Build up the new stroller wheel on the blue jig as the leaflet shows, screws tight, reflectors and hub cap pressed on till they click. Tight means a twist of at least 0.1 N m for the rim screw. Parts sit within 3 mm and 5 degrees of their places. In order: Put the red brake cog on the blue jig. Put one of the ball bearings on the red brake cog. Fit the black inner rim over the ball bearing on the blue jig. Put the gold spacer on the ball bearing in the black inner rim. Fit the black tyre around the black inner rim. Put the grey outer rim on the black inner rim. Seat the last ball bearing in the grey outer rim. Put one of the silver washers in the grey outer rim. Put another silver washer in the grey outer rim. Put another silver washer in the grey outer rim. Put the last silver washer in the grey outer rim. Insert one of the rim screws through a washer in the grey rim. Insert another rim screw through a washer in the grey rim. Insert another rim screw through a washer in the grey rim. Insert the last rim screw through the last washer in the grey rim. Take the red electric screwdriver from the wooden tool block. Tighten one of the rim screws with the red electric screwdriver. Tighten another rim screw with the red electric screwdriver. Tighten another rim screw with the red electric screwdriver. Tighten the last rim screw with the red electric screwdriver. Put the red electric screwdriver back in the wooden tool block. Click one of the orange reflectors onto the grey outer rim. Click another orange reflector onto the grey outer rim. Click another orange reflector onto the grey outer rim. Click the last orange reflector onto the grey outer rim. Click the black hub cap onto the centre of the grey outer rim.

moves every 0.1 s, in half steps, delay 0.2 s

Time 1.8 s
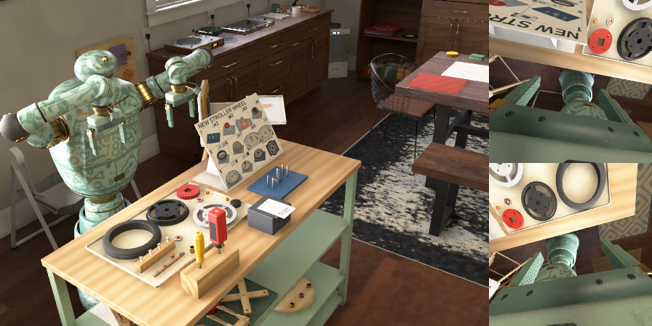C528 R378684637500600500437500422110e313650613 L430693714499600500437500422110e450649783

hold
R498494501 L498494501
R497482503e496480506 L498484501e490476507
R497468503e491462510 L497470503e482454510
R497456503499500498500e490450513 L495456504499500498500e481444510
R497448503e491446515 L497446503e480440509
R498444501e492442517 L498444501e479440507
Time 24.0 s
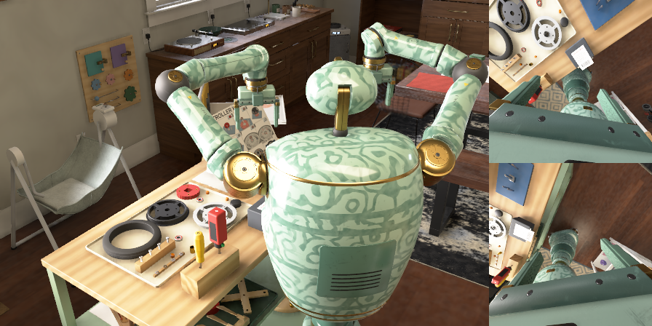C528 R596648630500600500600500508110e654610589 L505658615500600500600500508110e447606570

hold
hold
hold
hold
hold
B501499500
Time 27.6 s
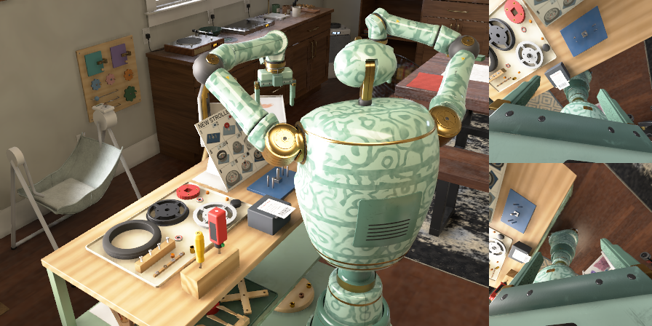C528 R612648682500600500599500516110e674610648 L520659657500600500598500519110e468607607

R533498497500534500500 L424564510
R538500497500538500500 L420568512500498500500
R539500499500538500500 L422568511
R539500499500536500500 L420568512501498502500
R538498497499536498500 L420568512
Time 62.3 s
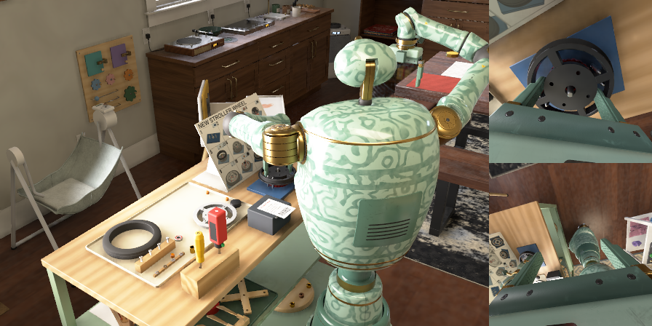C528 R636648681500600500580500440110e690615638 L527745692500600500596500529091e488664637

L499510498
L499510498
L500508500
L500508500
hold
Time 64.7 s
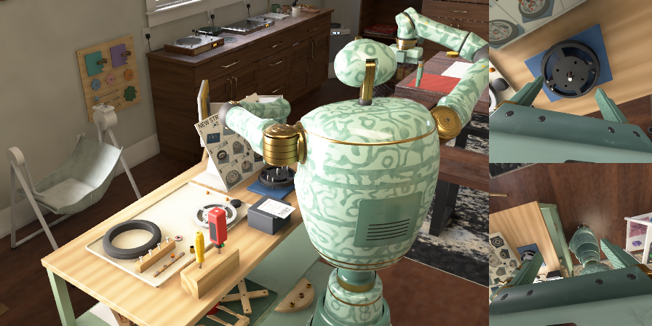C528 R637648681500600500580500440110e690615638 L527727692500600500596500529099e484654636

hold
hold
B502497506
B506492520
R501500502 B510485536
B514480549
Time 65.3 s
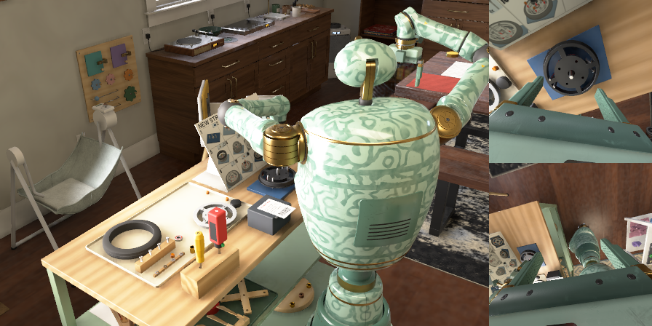C528 R635648684500600500581500442110e690615642 L525726691500600500595500531099e483654635

B518475560
B521472569
B521472571
B520472569
B518474562
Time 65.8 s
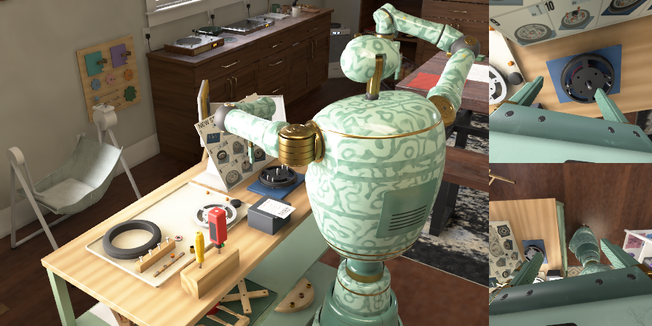C528 R618648706500600500592500462110e680615677 L509727688500600500586500552099e481654624

B516478553
B512484540
B507490524
hold
hold
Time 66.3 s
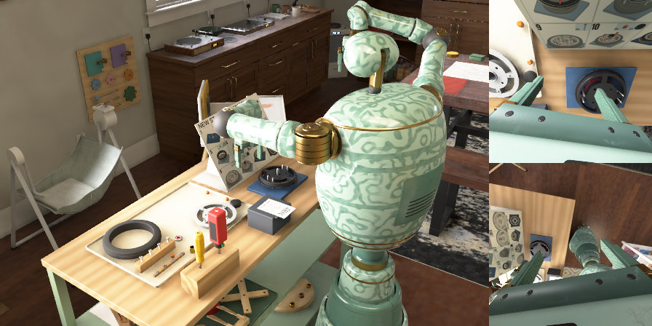C528 R601649720500600500598500478110e668615702 L497727684500600500575500566099e481654615

hold
hold
hold
L486500471500496500495
L471502441500490500488
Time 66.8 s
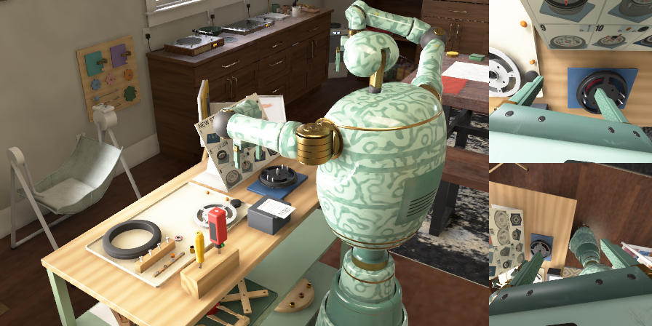C528 R601648719500600500598500478110e668615702 L497727683500600500575500566099e481654615

L458504420500486500500
L453504409500484500493
L450504404499482498500
L450504402499482498493
L450506402498484501500
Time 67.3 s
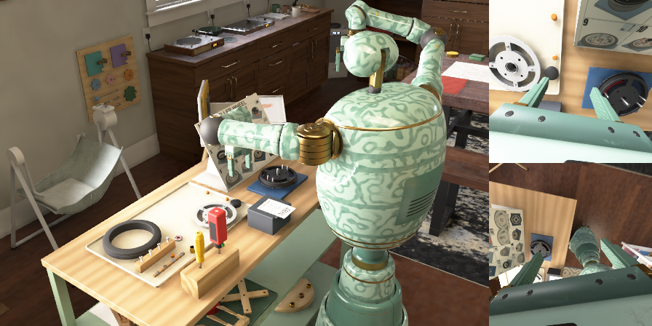C528 R601648719500600500598500478110e668615702 L487728663500600501567499575080e470652595

L447506401498482501492
L450504402497482499500
L449504400497482499493
L450506402500484500500
L450506404500484500493
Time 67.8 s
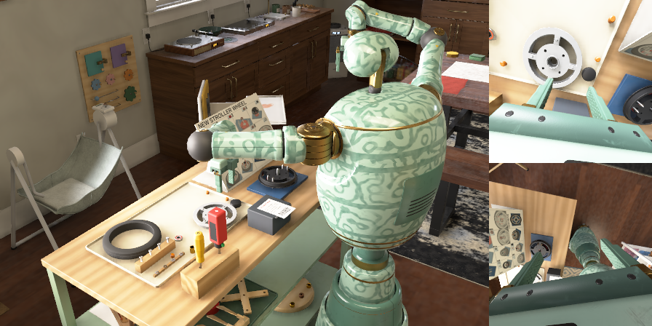C528 R601648719500600500598500478110e668615702 L473729637500600500554500584058e464652568

L450506404498482501500
L450504404497482499493
L448504403497484499500
L448506403500484500492
L451510406500482500500
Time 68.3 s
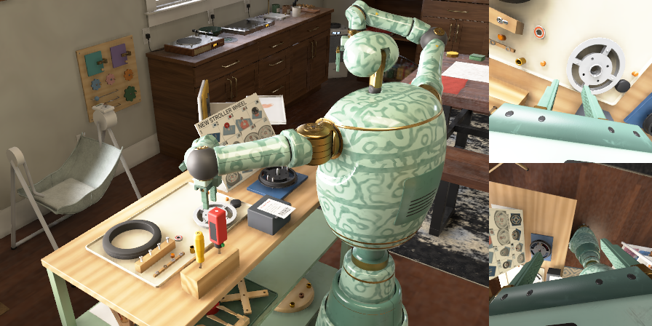C528 R601648719500600500598500478110e668615702 L460730611500600500540500592044e468653542

L452516407498482501496
L460538421498486501500
L469560437498490501500
L481566465
L492558486500498500500
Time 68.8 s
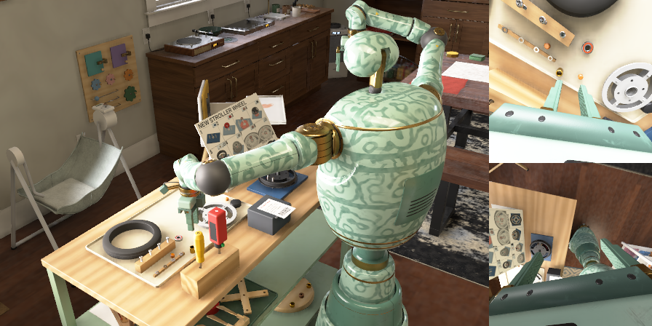C528 R601648719500600500598500478110e668615702 L448741588500600500527500596032e475653528

L498534496
hold
hold
hold
hold
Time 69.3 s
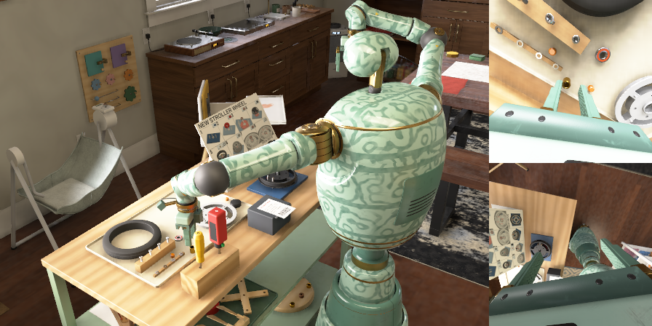C528 R601648719500600500598500478110e668615702 L448747587501600500526500597032e474655530

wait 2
L503510492
L506522484
L505530487
L503528497501500502500
L500516500
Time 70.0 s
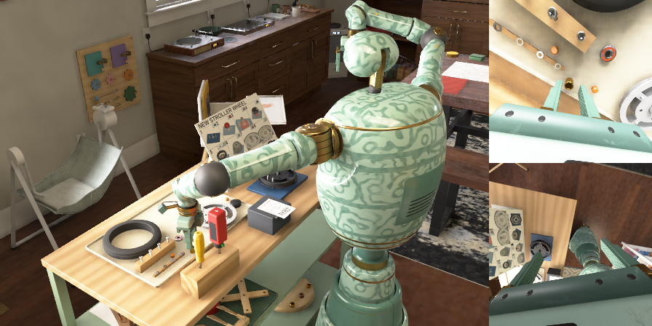C528 R601648719500600500598500478110e668615702 L449751585500600500526500597032e474655530

hold
hold
L500498500500500500468
L500500500
hold
hold
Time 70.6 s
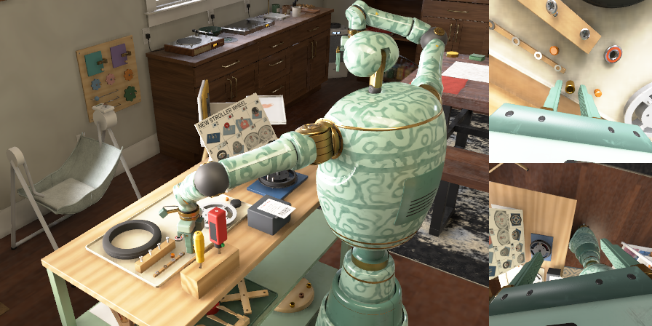C528 R601648719500600500598500478110e668615702 L448753585500600500526500597018e473656531

hold
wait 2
L502468499
L502434499
L503410503
L508402509
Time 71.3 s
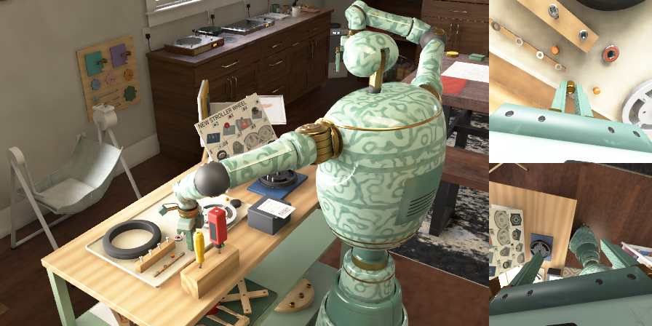C528 R601648719500600500598500478110e668615702 L449744585499600500526500596016e475654528

L525414533499504498500
L544436557499508498500
L557464578497510499500
L565490587500512500500
L568502589500514500500e465500571
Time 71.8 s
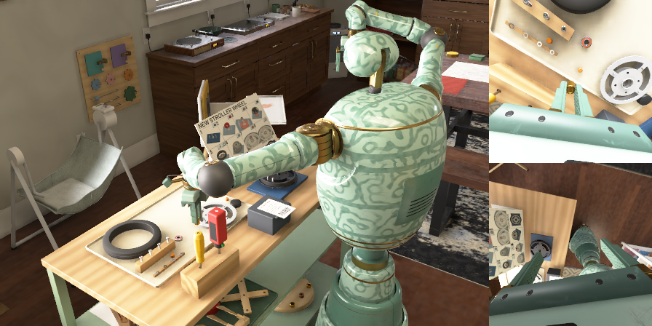C528 R601648719500600500598500478110e668615702 L458727598500600500532501595016e475652528

L567504587502512499500e468494583
L565502587502512499500
L566504585500512500500
L567504587500512500500
L565504587502512499500
